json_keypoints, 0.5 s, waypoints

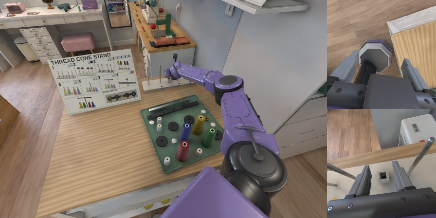R 695 -636 79, 68 -36 -64, -47 -88 0, 46. L 427 278 228, 0 0 -100, 56 -83 0, 94. Base. Camera 109 -53 641, 50 -45 -74, -67 -74 0
{"right": {"points": [613.3, -592.9, 155.7, 710.3, -606.3, 78.8, 679.4, -665.1, 78.7]}, "left": {"points": [426.4, 277.6, 347.9, 458.9, 230.9, 227.8, 394.6, 325.0, 228.0]}, "base": [0.0, 0.0, 0.000]}

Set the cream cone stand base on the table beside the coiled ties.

{"right": {"points": [614.7, -592.8, 112.4, 711.8, -606.3, 35.7, 680.9, -665.1, 35.6]}, "left": {"points": [426.7, 277.5, 347.8, 459.1, 230.9, 227.7, 394.8, 325.0, 227.9]}, "base": [0.1, 0.0, 0.000]}
